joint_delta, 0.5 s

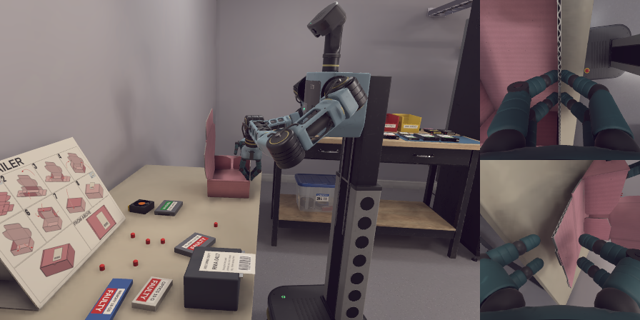R joints -40 51 19 109 113 -58 -86, 361 -295 59, 38 76 -53, 24 47 85, 45, tips 19 -31 117, 19 30 117, -19 31 119, -19 -31 118. L joints 52 25 -78 115 57 -88 76, 343 -14 67, 1 -18 -98, -99 12 -4, 0, tips 19 6 131, 19 -7 130, -19 -6 131, -19 6 131. Torso joints 770. Base. Camera 497 1247 464, -9 -96 -25, -100 8 3

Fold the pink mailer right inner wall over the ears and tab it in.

R541537469575490523580491t500503496i500498495m500496494r500503495 L511451472460480463519500t500482491i500532477m500533476r500468477 B500500500
